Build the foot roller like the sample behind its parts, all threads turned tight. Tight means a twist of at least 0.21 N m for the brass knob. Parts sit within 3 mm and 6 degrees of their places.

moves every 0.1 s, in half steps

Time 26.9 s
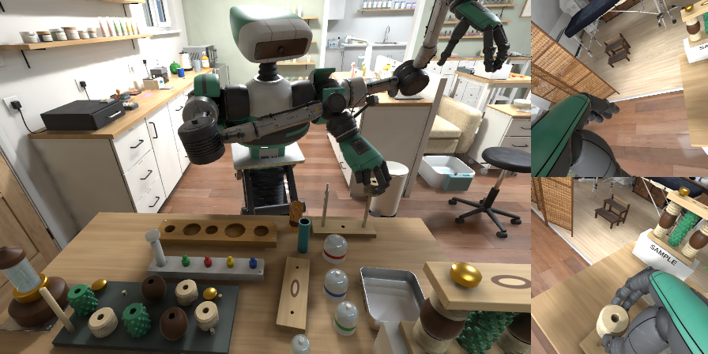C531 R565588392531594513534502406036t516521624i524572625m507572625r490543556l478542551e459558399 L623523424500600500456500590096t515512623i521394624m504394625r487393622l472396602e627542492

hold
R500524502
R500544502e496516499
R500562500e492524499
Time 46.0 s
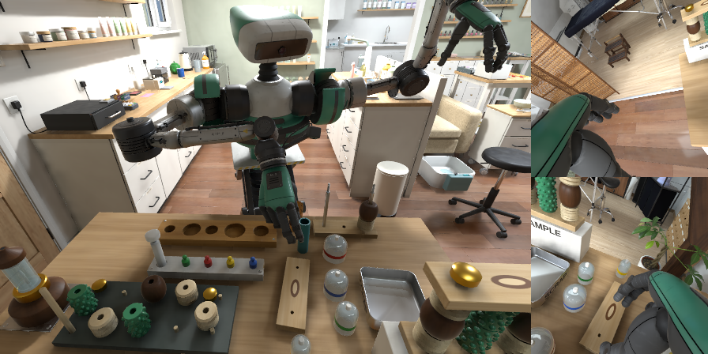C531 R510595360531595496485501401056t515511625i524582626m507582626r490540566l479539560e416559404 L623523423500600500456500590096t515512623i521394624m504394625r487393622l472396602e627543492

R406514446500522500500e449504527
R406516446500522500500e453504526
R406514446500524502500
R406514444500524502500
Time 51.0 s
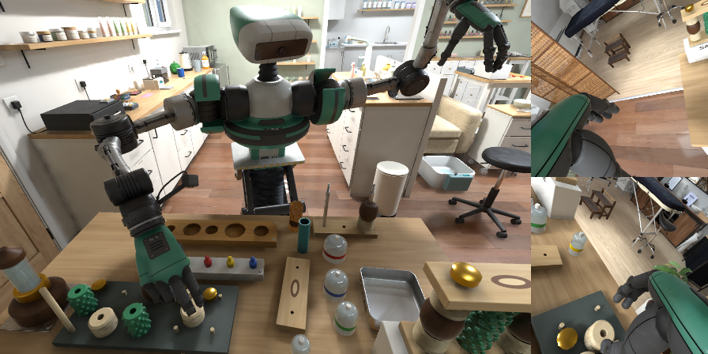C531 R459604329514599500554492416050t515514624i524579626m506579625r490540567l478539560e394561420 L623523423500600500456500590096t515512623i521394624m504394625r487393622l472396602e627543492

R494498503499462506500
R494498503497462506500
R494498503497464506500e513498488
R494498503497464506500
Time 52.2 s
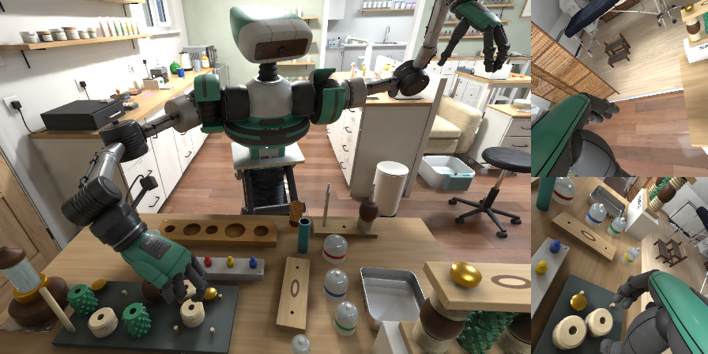C531 R455603330501600500596499473050t515514624i524579626m506579625r490540567l478539560e404562411 L623523423500600500456500590096t515512623i521394624m504394625r487393622l472396602e627543492

hold
R498500500500498502500
hold
hold
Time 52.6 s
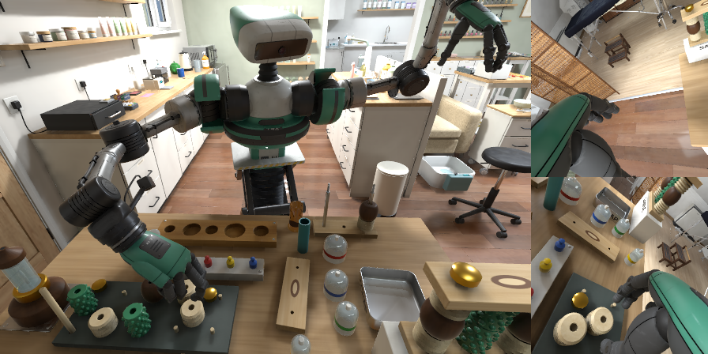C531 R455603330500600500597500476050t515514624i524579626m506579625r490540567l478539560e405562411 L623523423500600500456500590096t515512623i521394624m504394625r487393622l472396602e627543492

R508516497
R515532494
R515544494
R512544496e508510497
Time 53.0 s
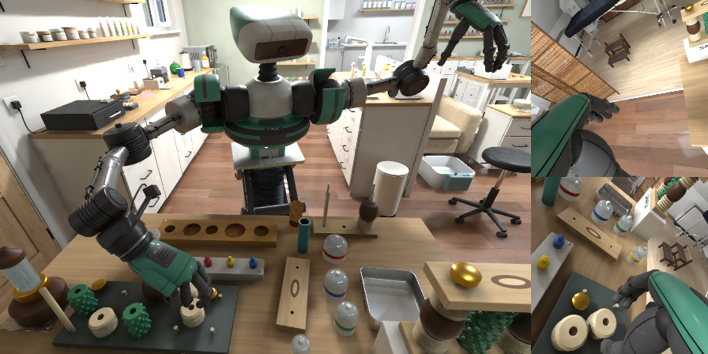C531 R457608329500600500597500476050t515514624i524579626m506579625r490540567l478539560e407564410 L623523423500600500456500590096t515512623i521394624m504394625r487393622l472396602e627543492

R506540497
R502534500
R500528502
R498520500
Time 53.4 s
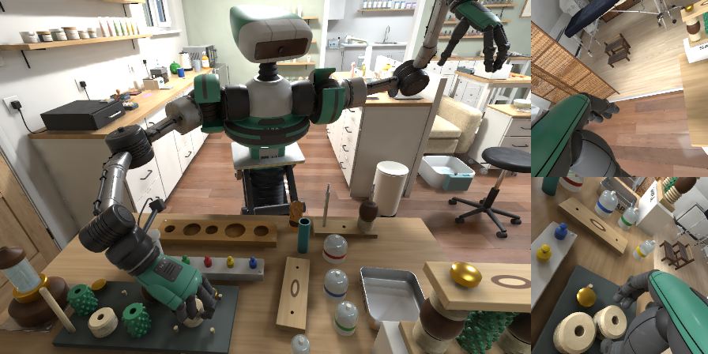C531 R458616329500600500597500476050t515514624i524579626m506579625r490540567l478539560e408566410 L623523423500600500456500590096t515512623i521394624m504394625r487393622l472396602e627542492

R498510500
hold
hold
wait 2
Rt500504500i500497500m500498500
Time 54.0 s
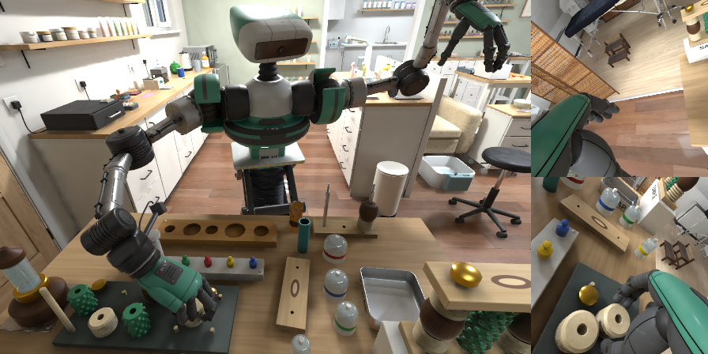C531 R458617329500600500597500476050t515514624i524579626m506579625r490540567l478539560e408567410 L623523423500600500456500590096t515512623i521394624m504394625r487393622l472396602e627542492

Rt500506500i500495500m500495500
Ri500495500
Rt500505500i500494500m500495500
Rt500504500i500494500m500496500
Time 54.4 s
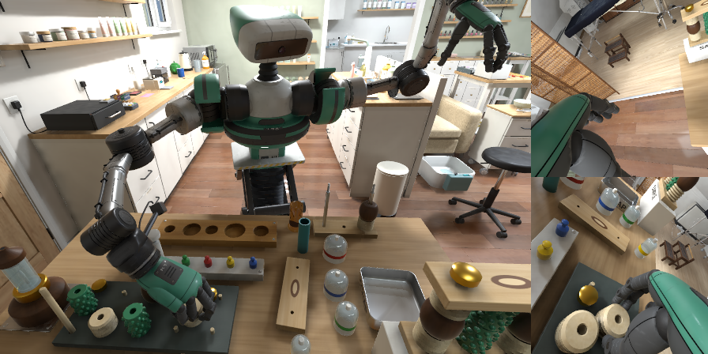C531 R458617329500600500597500476039t515520625i524574626m506574625r490540567l478539560e408567410 L623523423500600500456500590096t515512623i521394624m504394625r487393622l472396602e627542492

Rt500499500i500499500m500495500
Rt501509498i499495499m500497499r500500499l501500499
Rt502520496i499491498m500494498r500500497l501500497
R500496500t502528493i499487497m500490497
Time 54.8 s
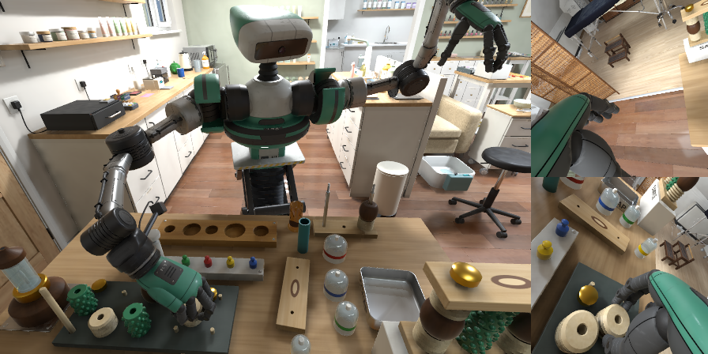C531 R458617329500600500597500476037t515521624i524573626m506572625r490540565l479539558e408567410 L623523423500600500456500590096t515512623i521394624m504394625r487393622l472396602e627542492

R500480500t502526493m500490497r500500497l501500497
R504460501t502527492i498485496m500488496r500500497l501500498
R515440510500502500500m500487496r500500497l500500498
R533432524500506500500r500500497l500500498
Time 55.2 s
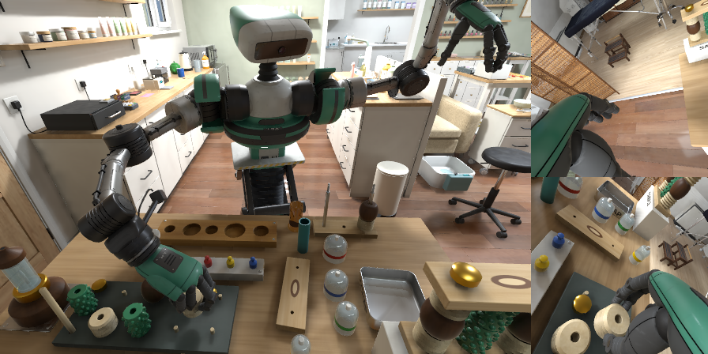C531 R460609330500600500597500475036t515522624i524572626m506572625r490540561l479539555e407565410 L623523423500600500456500590096t515512623i521394624m504394625r487393622l472396602e627542492

R555438539500514498500e474474514
R575454553500522500500r500500497l500501498
R587464561500524500500
R591464563500524498500
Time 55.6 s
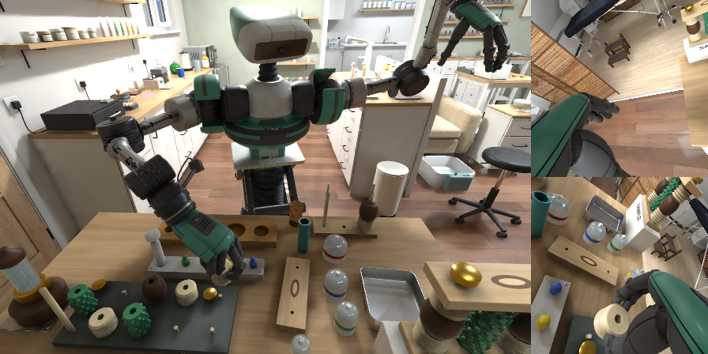C531 R475600341499600500592500461036t515522624i524572625m506572625r490540558l479540553e402560413 L623523423500600500456500590096t515512623i521394624m504394625r487393622l472396602e627543492

R591464563500524498500r500501498l500501498
R593464565500524498500e509476493
R595464566500524498500e520472485
R593464567502526498500t503526492r499502499l500501500e530472480
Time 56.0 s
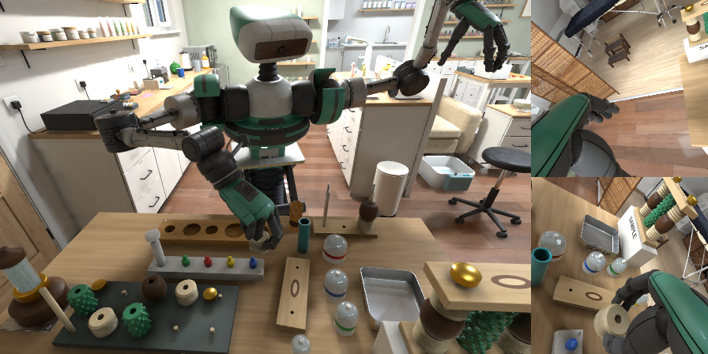C531 R494593354500600500584500446036t515522624i524572625m506572625r491541556l478541551e403556412 L623523423500600500456500590096t515512623i521394624m504394625r487393622l472396602e627542492

R593466567502526500500e539474475
R591464565500524500500e551472471
R593466565500524500500e559470470
R593464565500524498500e567466471
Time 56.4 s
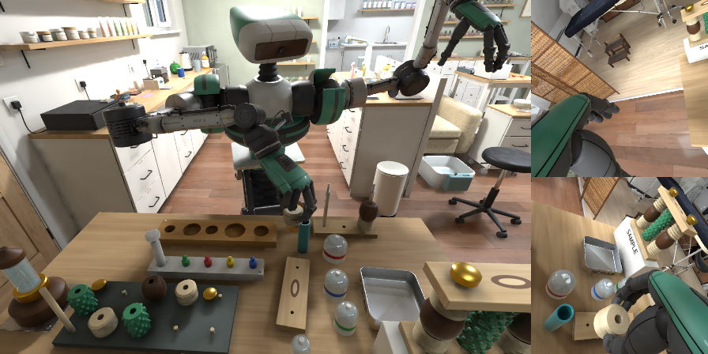C531 R513586367500600500574500432036t515522624i524572625m506572625r490542556l478542551e413550406 L623523423500600500456500590096t515512623i521394624m504394625r487393622l472396602e627543492

R593464567500524498500
R593464567500524498500
R593464567500524498500
R591466567502524500500e605456488
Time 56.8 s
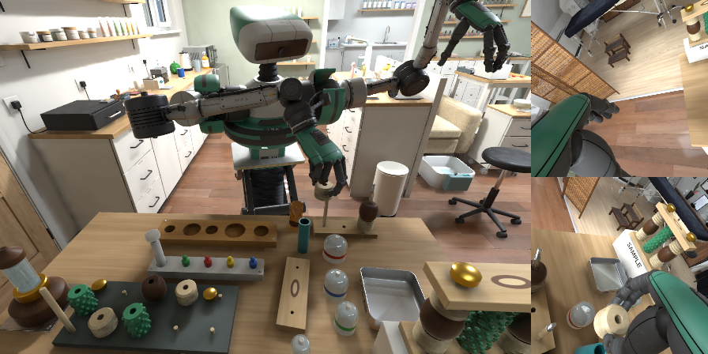C531 R532579380500600499561499421036t515521624i524572625m506572625r490542556l478542551e430543401 L623523423500600500456500590096t515512623i521394624m504394625r487393622l472396602e627543492

R591466567502524500500
R587468565500524500500
R576472557500524498500
R562480546500522498500
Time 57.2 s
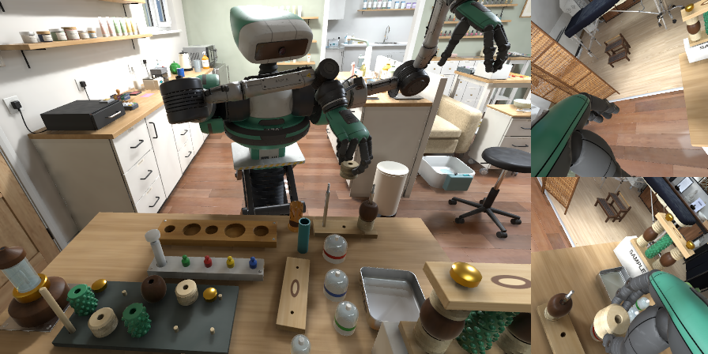C531 R549573392500600500547500412036t515522624i524572625m506572625r490542556l478542551e452535401 L623523423500600500456500590096t515512623i521394624m504394625r487393622l472396602e627543492

R549500536500514500500
R536516528
R520528516
R507526505500500498500e506506499
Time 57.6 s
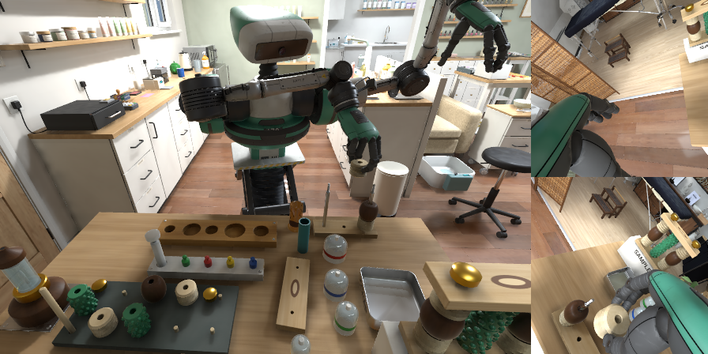C531 R556576397500600500543500410036t515522624i524572625m506572625r490542556l478542551e462535403 L623523423500600500456500590096t515512623i521394624m504394625r487393622l472396602e627543492

R500516500e500500500
R498506500
hold
hold
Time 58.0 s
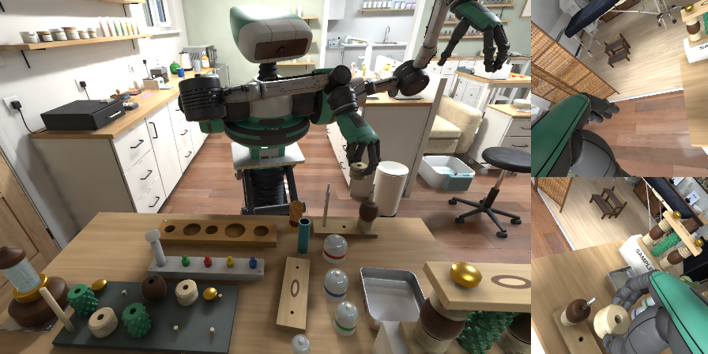C531 R556578397500600500543500410036t515522624i524572625m506572625r490542556l478542551e462535403 L623523423500600500456500590096t515512623i521394624m504394625r487393622l472396602e627543492

R513500494
R527502488
R535504487t504526493
R533504488
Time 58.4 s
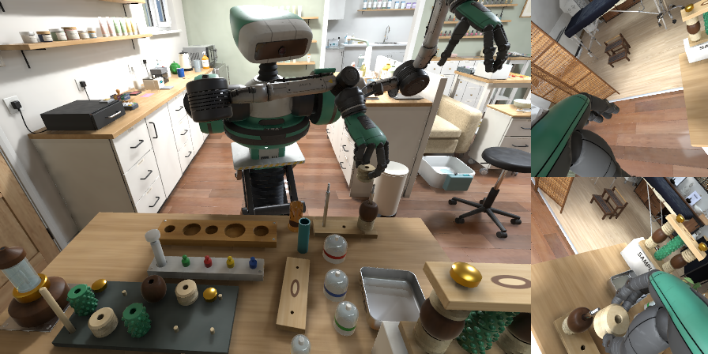C531 R561578395500600500543500410036t516521624i524572625m506572625r490542556l478542551e465535403 L623523423500600500456500590096t515512623i521394624m504394625r487393622l472396602e627543492

R527504490500500500500
R521504491
R517502492
R513502494
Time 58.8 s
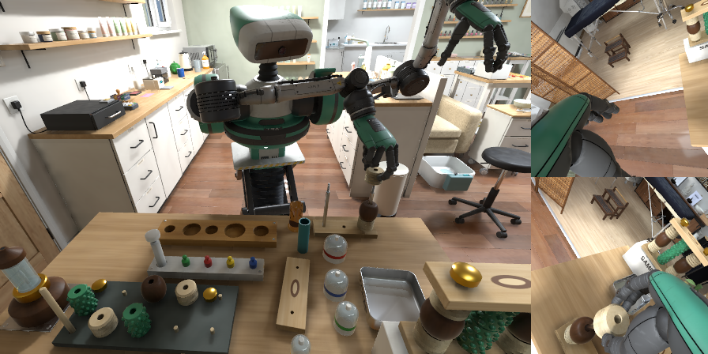C531 R565579393500600500543500410036t516521624i524572625m506571625r490542556l478542551e470536404 L623523423500600500456500590096t515512623i521394624m504394625r487393622l472396602e627543492

R506508497
R502514500
R500522500
R500524500
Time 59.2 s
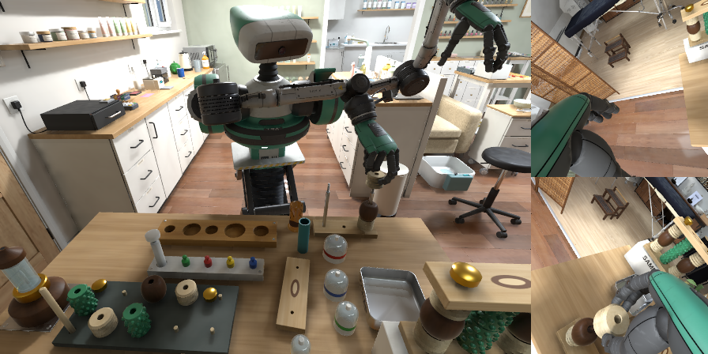C531 R566583392500600500543500410036t516521624i524572625m506571625r490542556l478542551e471538404 L623523423500600500456500590096t515512623i521394624m504394625r487393622l472396602e627543492

R498526500
R500522502t501527492
R500516502
R500512500
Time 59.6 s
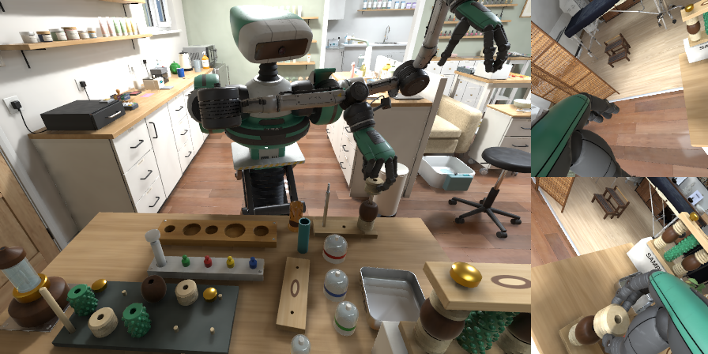C531 R566587393500600500543500410036t516521624i524572625m506572625r490542556l478542551e471540404 L623523423500600500456500590096t515512623i521394624m504394625r487393622l472396602e627543492

R498510500
R498508500
hold
hold
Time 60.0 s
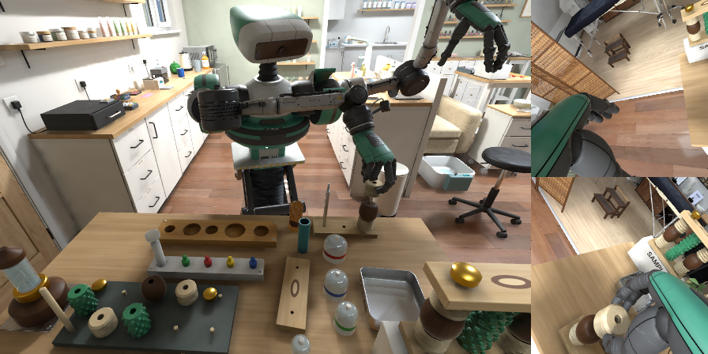C531 R566588393500600500543500410036t515521624i524572625m506572625r490542556l478542551e471541404 L623523423500600500456500590096t515512623i521394624m504394625r487393622l472396602e627543492

hold
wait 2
R500512500e500500500
R500526500e502504500
R500532500
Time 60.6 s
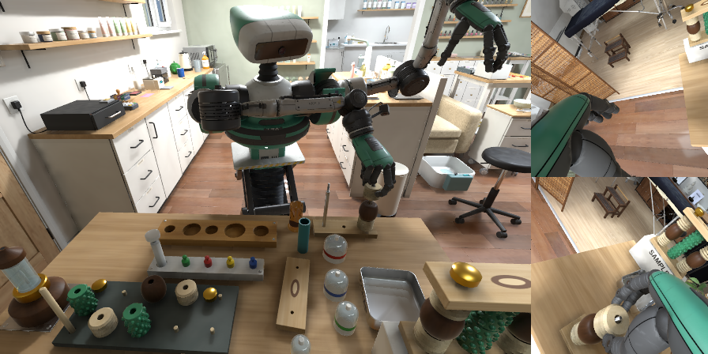C531 R566592393500600500543500410036t515521624i524572625m506572625r490542556l478542551e471541403 L623523423500600500456500590096t515512623i521394624m504394625r487393622l472396602e627543492

R500528502
R500522502
R500516500
hold
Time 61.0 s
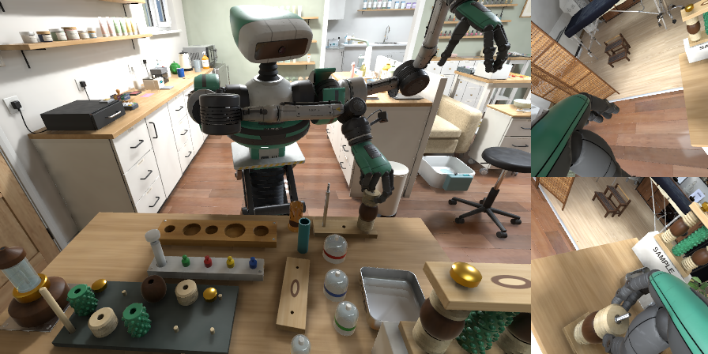C531 R566596393500600500543500410036t515521624i524572625m506572625r490542556l478542551e471543403 L623523423500600500456500590096t515512623i521394624m504394625r487393622l472396602e627542492

hold
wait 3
Rt501514497i499493499m500494498
Rt499500500i500499500m500499500
Rt500499500i500501500m500501500
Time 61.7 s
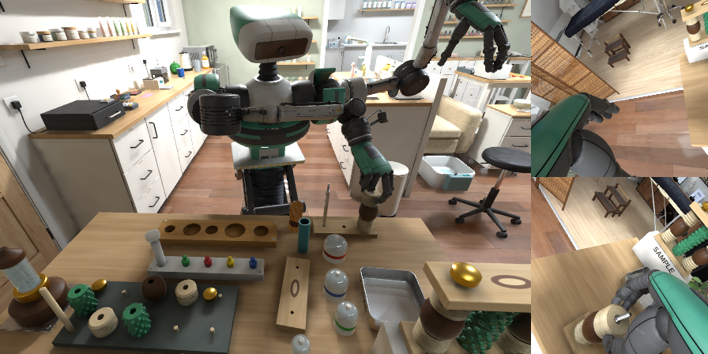C531 R566596393500600500543500410037t515520624i524573626m506572625r490542556l478542551e471543403 L623523423500600500456500590096t515512623i521394624m504394625r487393622l472396602e627542492

Rt500499500i500502500m500501500
Rt500499500i500502500m500502500
Rt500498500i500503500m500503500
Rt500494500i500506500m500506500r500500503l501498502
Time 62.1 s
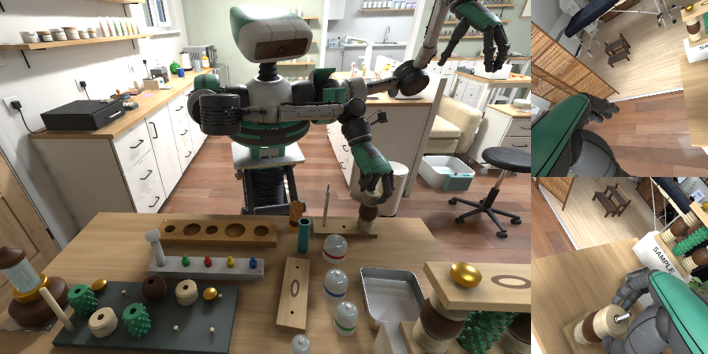C531 R566596393500600500543500410041t515518624i524575626m506574625r490542556l478542551e471543403 L623523423500600500456500590096t515512623i521394624m504394625r487393622l472396602e627542492

Rt500495500i500504500r500499504l500499503
Rt500497500m500503500r500497504l501498505
Rr500499505l500499504
Rt500501500
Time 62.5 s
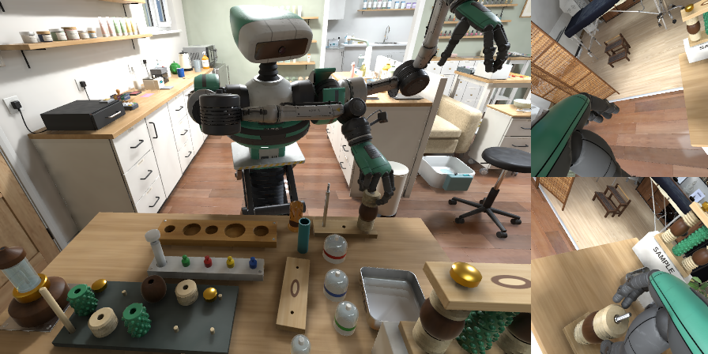C531 R566596393500600500543500410051t515514624i524579626m507580625r490540561l478540556e471543403 L623523423500600500456500590096t515512623i521394624m504394625r487393622l472396602e627542492

Rr500500504l500500502
R500488500r500500502
R500470500r500500502l501500502
R492446497
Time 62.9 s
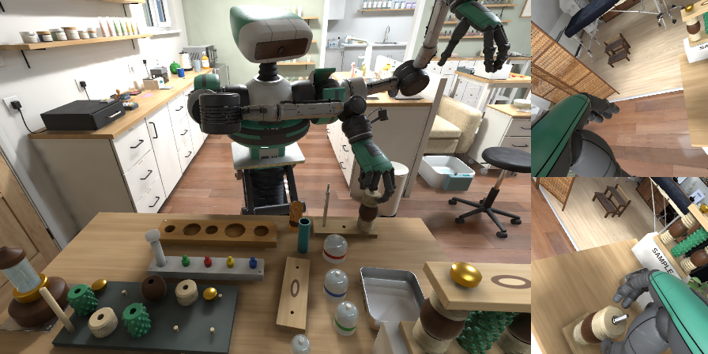C531 R566594393500600500543500410050t515514624i524579626m507580625r490540565l478540558e471543403 L623523423500600500456500590096t515512623i521394624m504394625r487393622l472396602e627542492

R479426493r500500501
R455426482500502500500e459462495
R425446469500506500500
R404472460500510500500
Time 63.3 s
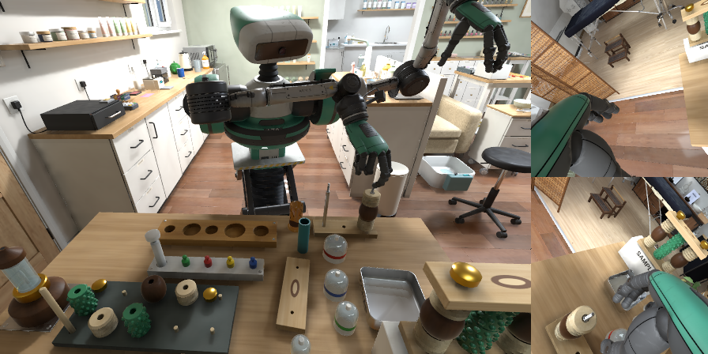C531 R558581389500600500541500409050t515514624i524579626m507580625r490540566l479540559e462536402 L623523424500600500456500590096t515512623i521394624m504394625r487393622l472396602e627543492

R394490457502510500500
R391502456502510502500e400504491
R393504455500510502500
R393502455500508502500
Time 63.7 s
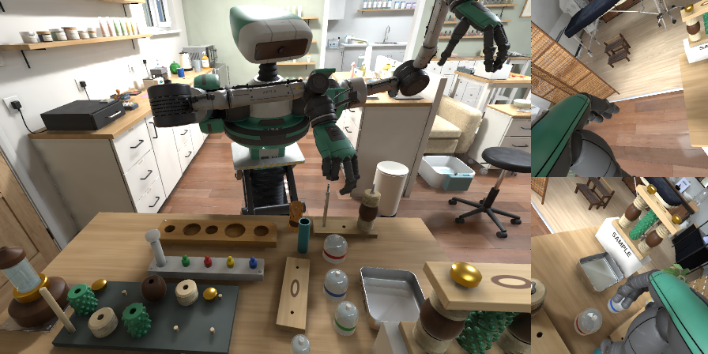C531 R536579381501600500534500406050t515514624i524579626m507580625r490540566l479540559e442537400 L623523423500600500456500590096t515512623i521394624m504394625r487393622l472396602e627542492

R393502455500508502500
R391502456500508502500e402508519
R391502456500510502500
R391502456500510500500
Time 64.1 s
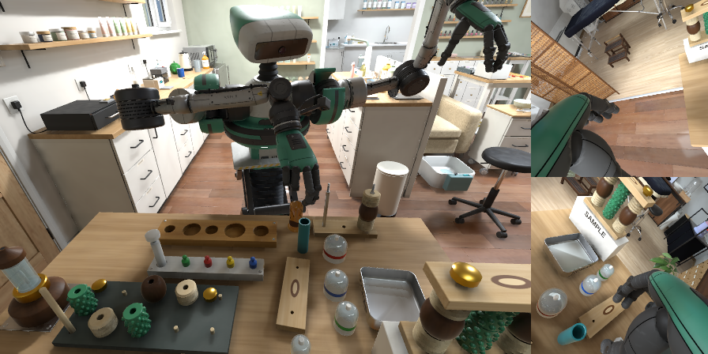C531 R514580372500600500529500404050t515514624i524579626m507580625r490540566l479540559e422540404 L623523423500600500456500590096t515512623i521394624m504394625r487393622l472396602e627542492

R394502457500510500500
R394502457500508502500
R393502455500508502500e427512542
R391504456500510502500e431510545
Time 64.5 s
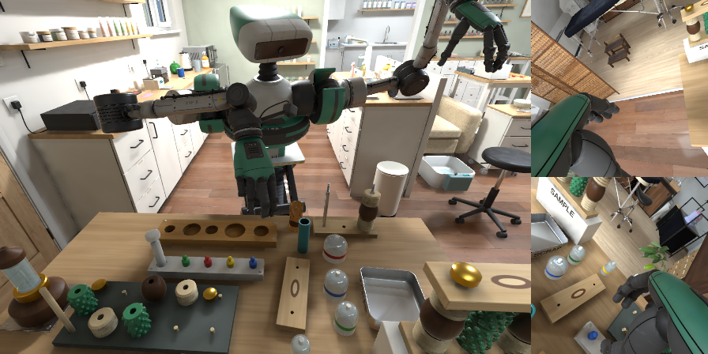C531 R492581364500600500523500403050t515514624i524579626m507580625r490540566l479540559e405544412 L623523423500600500456500590096t515512623i521394624m504394625r487393622l472396602e627543492

R391502456500510500500
R392500458500508500500
R392502458500508502500
R394504457500510502500
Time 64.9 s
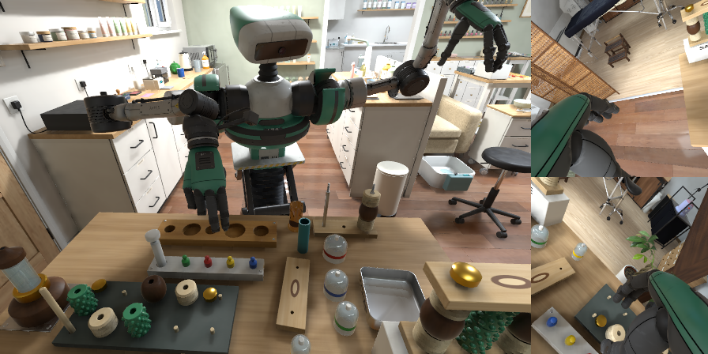C531 R472581356501600500517500402050t515514624i524579626m507580625r490540566l479540559e393547421 L623523423500600500456500590096t515512623i521394624m504394625r487393622l472396602e627543492

R394504457500510500500
R394502457498508500500e469506538
R392502458498508502500
R392502458500510502500
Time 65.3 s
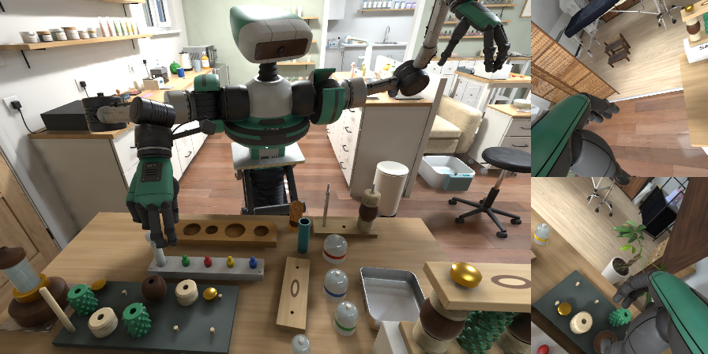C531 R448582346500600500511500401050t515514624i524579626m507580625r490540566l479540559e386549430 L623523423500600500456500590096t515512623i521394624m504394625r487393622l472396602e627542492

R392504458500510500500
R394502457500508500500
R394502457500508500500
R394502459500510502500
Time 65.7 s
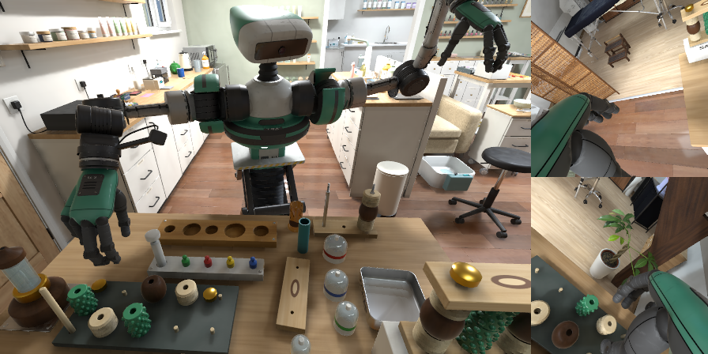C531 R426582338501600501504501400050t515514624i524579626m507580625r490540566l479540559e383551434 L623523423500600500456500590096t515512623i521394624m504394625r487393622l472396602e627543492

R396504459498510502500
R407502464498508500500e500496498
R419502468500506500500e503494496
R436500474500506500500
